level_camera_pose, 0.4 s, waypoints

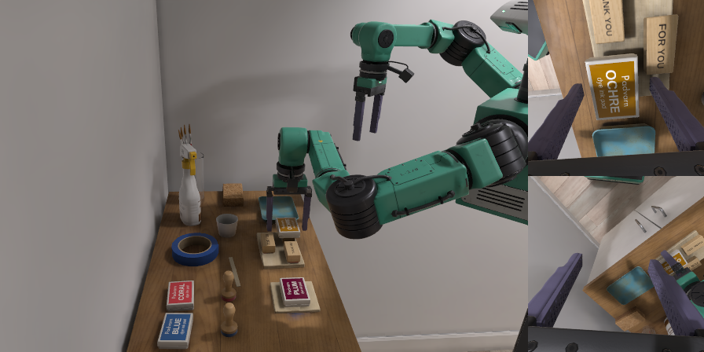R 267 315 1030, 0 100 0, -64 0 -77, 80. L 77 550 953, 0 100 0, -100 0 -9, 80. Camera 600, 1 40 92, 100 -3 0
R567579507500600500436500423080 L519637488500600500400500491080

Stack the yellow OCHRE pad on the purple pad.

L519637488500600500400500491044
